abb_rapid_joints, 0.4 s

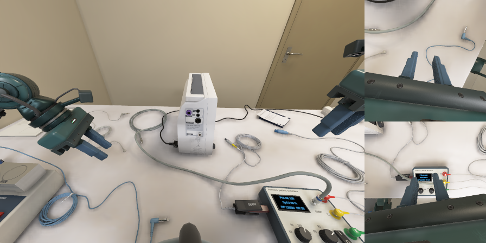R joints 137 71 -99 120 -65 105 41, 344 -299 259, 18 3 -98, 19 -98 0, 30. L joints 88 81 -70 127 -66 80 -28, 355 239 155, 13 -46 -88, -97 -25 -1, 31. Torso joints 228. Base. Camera 118 5 424, 82 4 -57, 5 -100 0
T_ROB_R: MoveAbsJ [137.3,71.5,-99.0,119.9,-65.2,104.9,40.5], vmax, fine, tool0;
T_ROB_R: g_MoveTo 30.0;
T_ROB_L: MoveAbsJ [88.2,80.9,-69.6,126.8,-66.3,79.6,-28.0], vmax, fine, tool0;
T_ROB_L: g_MoveTo 31.4;
Set_torso [227.6];
Set_base [0.0,0.0,0.0];

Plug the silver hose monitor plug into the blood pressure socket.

T_ROB_R: MoveAbsJ [137.3,71.6,-99.0,120.0,-65.2,104.9,40.4], vmax, fine, tool0;
T_ROB_L: MoveAbsJ [88.2,80.8,-69.6,126.9,-66.3,79.6,-27.8], vmax, fine, tool0;
Set_base [-0.5,21.8,0.1];
